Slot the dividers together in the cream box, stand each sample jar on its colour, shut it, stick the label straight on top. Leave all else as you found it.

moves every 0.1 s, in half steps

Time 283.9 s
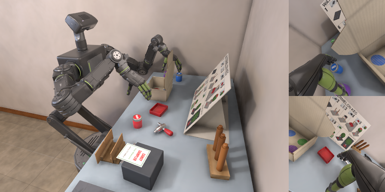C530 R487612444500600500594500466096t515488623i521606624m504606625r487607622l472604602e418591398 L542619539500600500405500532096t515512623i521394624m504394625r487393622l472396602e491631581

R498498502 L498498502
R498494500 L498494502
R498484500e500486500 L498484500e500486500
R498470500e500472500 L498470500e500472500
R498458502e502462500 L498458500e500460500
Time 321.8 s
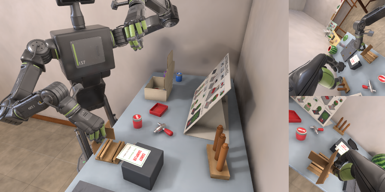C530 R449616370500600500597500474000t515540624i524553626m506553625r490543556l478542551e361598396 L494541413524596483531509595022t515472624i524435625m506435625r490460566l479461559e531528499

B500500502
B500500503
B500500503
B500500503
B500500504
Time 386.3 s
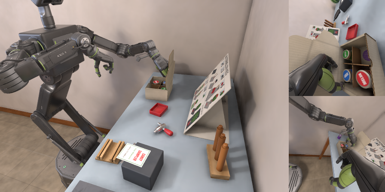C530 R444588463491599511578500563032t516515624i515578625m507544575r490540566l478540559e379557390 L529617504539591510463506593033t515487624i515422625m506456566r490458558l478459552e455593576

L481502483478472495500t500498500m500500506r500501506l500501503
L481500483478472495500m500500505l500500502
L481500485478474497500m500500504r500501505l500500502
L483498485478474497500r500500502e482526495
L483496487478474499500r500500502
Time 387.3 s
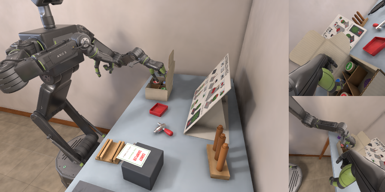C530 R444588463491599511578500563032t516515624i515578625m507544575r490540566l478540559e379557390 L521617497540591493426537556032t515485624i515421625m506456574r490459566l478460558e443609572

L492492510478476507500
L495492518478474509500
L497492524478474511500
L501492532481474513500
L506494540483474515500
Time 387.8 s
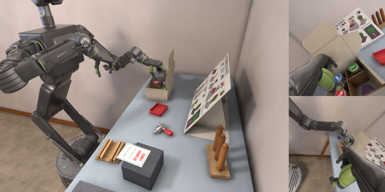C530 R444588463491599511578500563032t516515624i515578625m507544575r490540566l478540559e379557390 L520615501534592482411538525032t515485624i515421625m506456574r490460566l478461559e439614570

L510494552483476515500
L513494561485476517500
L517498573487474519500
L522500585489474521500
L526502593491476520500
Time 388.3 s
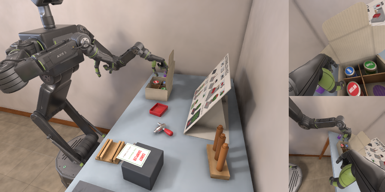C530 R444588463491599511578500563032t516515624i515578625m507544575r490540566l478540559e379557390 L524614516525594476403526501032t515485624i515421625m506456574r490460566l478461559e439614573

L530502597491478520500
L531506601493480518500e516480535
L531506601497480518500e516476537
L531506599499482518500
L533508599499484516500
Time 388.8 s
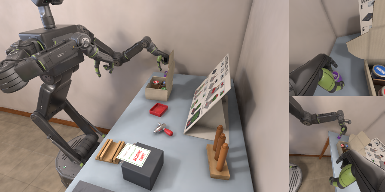C530 R444588463491599511578500563032t516515624i515578625m507544575r490540566l478540559e379557390 L533616545511596474402505478032t515485624i515421625m506456574r490460566l478461559e443608582

L524508577499488512500
L510502538500494506500
hold
hold
hold
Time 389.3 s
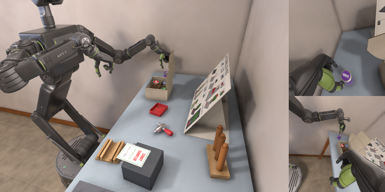C530 R445588463491599511578500563032t516515624i515578625m507544575r490540566l478540559e379557390 L536618555507596474404499473032t515485624i515421625m506456574r490460566l478461559e444606585

hold
hold
L498498498
hold
hold
hold
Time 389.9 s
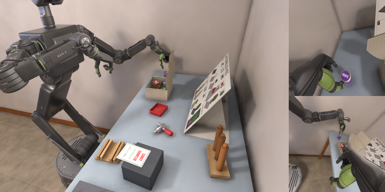C530 R444588463491599511578500563032t516515624i515578625m507544575r490540566l478540559e379557390 L536618555507596474404500473032t515485624i515421625m506456574r490460566l478461559e444606585

L498514492t500504500i500495500
L497532484
L499538482t500504500
L499532488
L500526494
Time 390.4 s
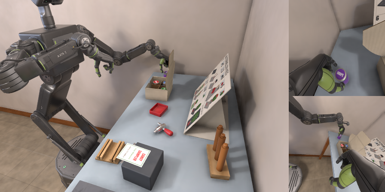C530 R445588463491599511578500563032t516515624i515578625m507544575r490540566l478540559e379557390 L536626552507596474404500473038t515490624i515416625m506456574r490460566l478461559e442608583

L500520494
L498510496
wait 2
L498498500
hold
Lt500494500i500506500
hold
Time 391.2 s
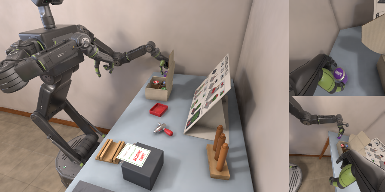C530 R444588463491599511578500563032t516515624i515578625m507544575r490540566l478540559e379557390 L536628551507596474404500473038t515490624i515417625m506456574r490460566l478461559e442609582

Li500505500
Lt500496500i500505500
Li500505500
Lt500496500i500504500
Lt501500500i500504500
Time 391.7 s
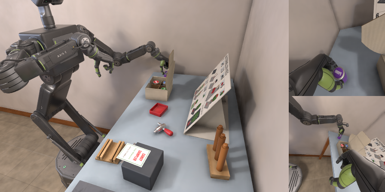C530 R444588463491599511578500563032t516515624i515578625m507544575r490540566l478540559e379557390 L536628551507596474404500473027t514483624i515425625m506456574r490460566l478461559e442609582

Lt501497500i501503500
Lt501490499i501509499m500500498r500500498l501500498
Lt501483497i502515497m500500497r500500497
Lt501483497i502515497m500500497r500500497l501499497
Lt501481496i502517496m500500497r500500497
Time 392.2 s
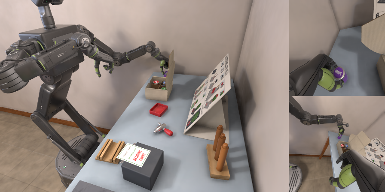C530 R444588463491599511578500563032t516515624i515578625m507544575r490540566l478540559e379557390 L536628551507596474404500473024t515481624i515427625m506456571r490460563l479461557e442609582

Lm500500497r500500497l501500498
Li502518496m500500497r500500497l500500498
Lm500500497r500500497l500500498
L498480500
L498452500m500500497r500499497l500499498
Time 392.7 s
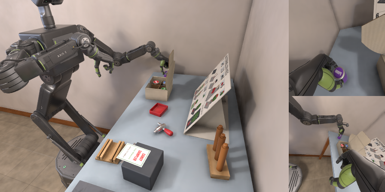C530 R444588463491599511578500563032t516515624i515578625m507544575r490540566l478540559e379557390 L536627551507596474404499473024t514481624i516427625m506456566r490460559l479460554e442609582

L496432496500502500500
L489428488500510500500
L481434475500520500500m500499498r500499499l500499499
L472446461500528500500
L468454453500534502500
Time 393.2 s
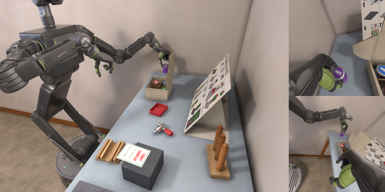C530 R444588463491599511578500563032t516515624i515578625m507544575r490540566l478540559e379557390 L534612547504596473401500483024t514481624i516427625m506455563r490458557l478459552e446604582

L468462449498536502500t503482497r499499499
L470464449498536500500
L470468449500536500500
L470470449500536502500
L470474447498536502500
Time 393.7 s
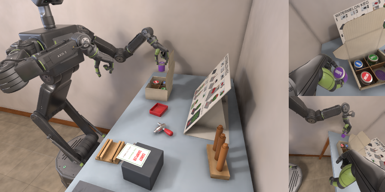C530 R444588463491599511578500563032t516515624i515578625m507544575r490540566l478540559e379557390 L524602532493596474402498520025t516481625i516427625m506455563r490457556l478458551e450601578

L472478447498534500500
L474482449498534500500
L474486449500536500500
L476488451500536500500
L478490449498536500500
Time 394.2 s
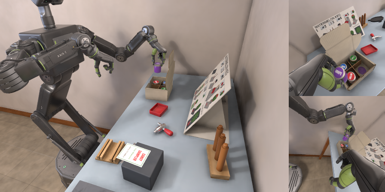C530 R444588463491599511578500563032t516515624i515578625m507544575r490540566l478540559e379557390 L517599518484596477414498551025t516481625i516427625m506455563r490457556l478458551e453597573

L478494449498536500500
L478500451498534500500
L480502451498534500500
L482504453500536500500
L484506453500536500500
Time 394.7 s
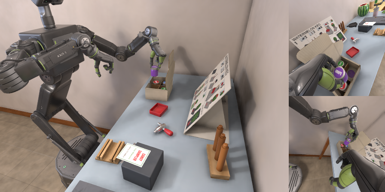C530 R444588463491599511578500563032t516515624i515578625m507544575r490540566l478540559e379557390 L512599505478596482433498574025t516481625i516427625m506455563r490457556l478458551e455593565

L486510455498534498500
L486514457498536498500
L488516459498536498500t501482496
L490518460498534498500e513468473
L491514470500526498500e511470483
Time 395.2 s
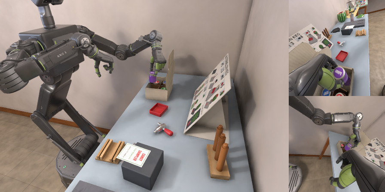C530 R444588463491599511578500563032t516515624i515578625m507544575r490540566l478540559e379557390 L509604492474596490465500594024t515481625i516427625m506455563r490457556l478458551e457588556

L496506490500512500500
hold
hold
hold
L498496502
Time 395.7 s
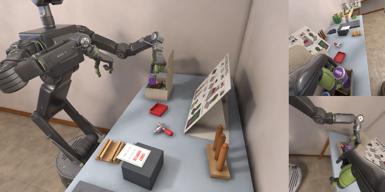C530 R444588463491599511578500563032t516515624i515578625m507544575r490540566l478540559e379557390 L509605490473596492470500595024t515481625i516427625m506455563r490457556l478458551e458586555

hold
L498496502
L498496504
hold
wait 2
L496518506
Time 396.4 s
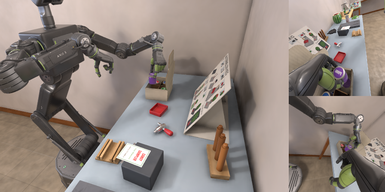C530 R444588463491599511578500563032t516515624i515578625m507544575r490540566l478540559e379557390 L509605491473596492470500595024t515481625i516427625m506455563r490457556l478458551e458586556

L496540510
L496550508
L496548504
L496550502
L498548502
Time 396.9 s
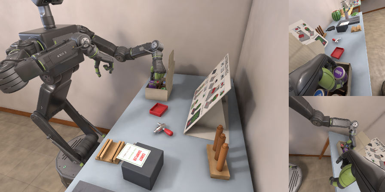C530 R444588463491599511578500563032t516515624i515578625m507544575r490540566l478540559e379557390 L508619492473596492470500595024t515481625i516427625m506455563r490457556l478458551e455592557

L498544502
L498536502
L496528500
L498518500
L498508502
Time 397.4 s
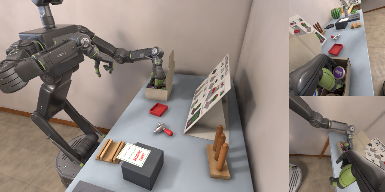C530 R444588463491599511578500563032t516515624i515578625m507544575r490540566l478540559e379557390 L508628492473596492470500595024t515481625i516427625m506455563r490457556l478458551e453595557

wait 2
L498500502
hold
L500500500
L504498500
hold
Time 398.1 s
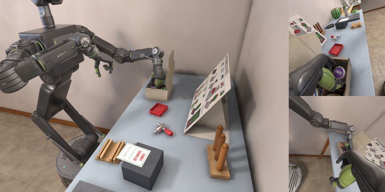C530 R444588463491599511578500563032t516515624i515578625m507544575r490540566l478540559e379557390 L509628492473596492470500595024t516481625i516428625m506455563r490457556l478458551e454595556

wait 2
Lt500486497i501513497
L498500502t500495499i500505499
Lt500501500i500499500
Lt500503500i500497500
Lt500504500i500495500
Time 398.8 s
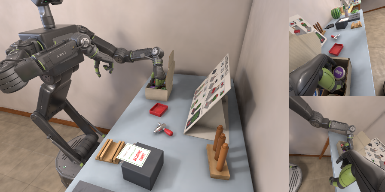C530 R444588463491599511578500563032t516515624i515578625m507544575r490540566l478540559e379557390 L509628491473596492470500595027t516483624i515426625m506455563r490457556l478458551e454595556

hold
Lm500501503r500501502l500501502
Lm500501506r501503503l501502503
Lm500500506r500502506l501503504
Lt499500500m500500506l501501505
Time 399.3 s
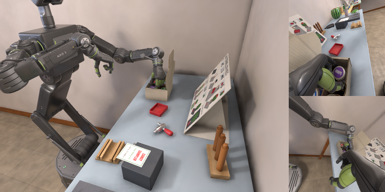C530 R444588463491599511578500563032t516515624i515578625m507544575r490540566l478540559e379557390 L509628492473596492470500595032t516486624i515422625m506456568r490460560l479461554e454595556

L498494502m500500505r500500503
L498472502m500501504r500500502l500500503
L498450502t500499500r500500502
L500440502m500500501r500500502
L498444502r500500502l500500501
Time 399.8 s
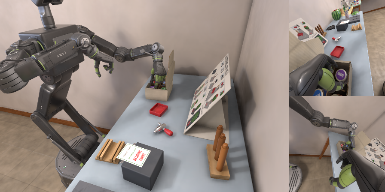C530 R444588463491599511578500563032t516515624i515578625m507544575r490540566l478540559e379557390 L509620492473596492470500595031t515486624i515422625m506457574r490460565l478461559e455592556

L498464500
hold
hold
L498498502
L494498502
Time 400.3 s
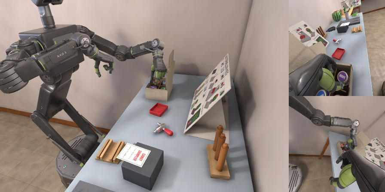C530 R444588463491599511578500563032t516515624i515578625m507544575r490540566l478540559e379557390 L509616491473596492470500595031t515485624i515422625m506457574r490460566l478461560e456590556

L478498509
L465498514
L472498511
hold
hold
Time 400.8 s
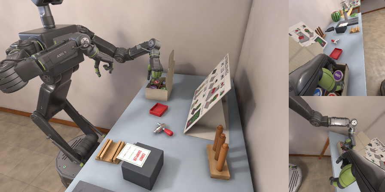C530 R444588463491599511578500563032t516515624i515578625m507544575r490540566l478540559e379557390 L504615493473596492470500595031t515485624i515422625m506457574r490460566l478461560e454595559

hold
hold
hold
Lt500501500i500498500m500500501
Lt500506501i501491501m499499512
Lt500516501i504484501m498490532
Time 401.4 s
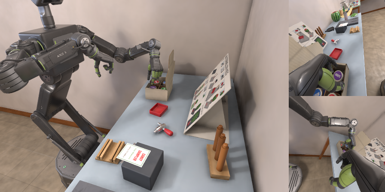C530 R444588463491599511578500563032t516515624i515578625m507544575r490540566l478540559e379557390 L504616493473596492470500595038t515489625i516415626m506457582r490460566l478461560e454595559

L498498502t500522499i507478499m499461546
Lt500520498i506485499m501441536
Li504491498m502457516
Lt500505499i502496499m502475501
Lm500490499
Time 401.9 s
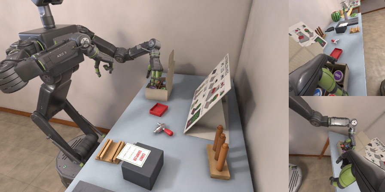C530 R444588463491599511578500563032t516515624i515578625m507544575r490540566l478540559e379557390 L504616493473596492470500595096t515512623i523396625m506398625r490460566l478461560e454595559

hold
hold
Rt499498500i500503500m500500502
Rt499491501i502512501m499502517
Rt499482501i505517501m498519539
Rt500478499i506521499m499551545
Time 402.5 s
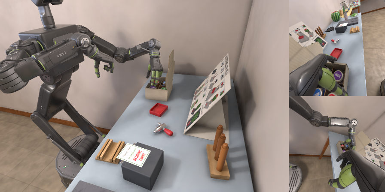C530 R444588463491599511578500563042t515509625i516587626m506544587r490540566l478540559e379557390 L504616493473596492470500595096t515512623i524394624m506394625r490460566l478461560e454595559

Rt501483497i506513498m501554530
Ri504509498m502537510
Rt500496499m501519500
hold
hold
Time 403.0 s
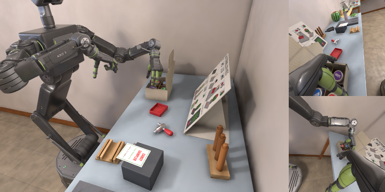C530 R444588463491599511578500563096t515487623i524606624m506605625r490540566l478540559e379557390 L504616493473596492470500595096t515512623i524394624m506394625r490460566l478461560e454595559

Rm500501500
Re504518502
Re512540507
Re515554511
Re515556513
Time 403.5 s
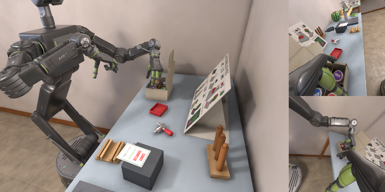C530 R444588463491599511578500563096t515488623i524606624m506606625r490540566l478540559e381564391 L504616493473596492470500595096t515512623i524394624m506394625r490460566l478461560e454595559

Re517554517
Re517558519
Re519554523
Re521554527
Re521554531
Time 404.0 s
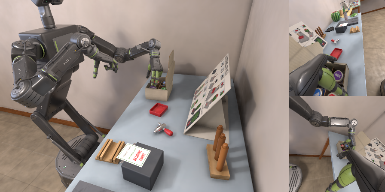C530 R444588463491599511578500563096t515488623i524606624m506606625r490540566l478540559e385579397 L504616493473596492470500595096t515512623i524394624m506394625r490460566l478461560e454595559

R498498502500500500500
hold
hold
hold
R534500494506514500500t500507501i500493501m500493500 L505454516498492502500t500494501i500507501m500508500
